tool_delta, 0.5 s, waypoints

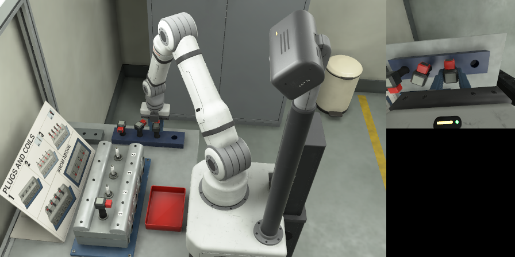R -120 1264 1241, 0 100 0, 100 0 -7, 32. Base. Camera 1341, 2 71 70, 100 -2 0

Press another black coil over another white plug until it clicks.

R498500456500500501468 B500500500
